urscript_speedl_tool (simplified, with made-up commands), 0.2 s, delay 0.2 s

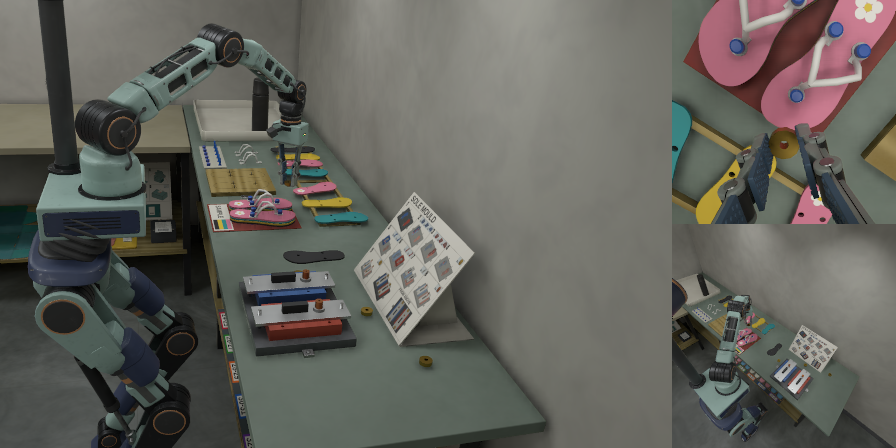R -94 718 1899, 1 100 0, -91 1 42, 26. Base. Camera 1559, 3 41 91, 100 -8 0

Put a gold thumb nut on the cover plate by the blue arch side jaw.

speedl(in_tool([0.000, 0.000, 0.000, 0.00, 0.00, 0.00]), a=5)
rq_move(224)
set_base([-0.007, -0.159, 0.00])
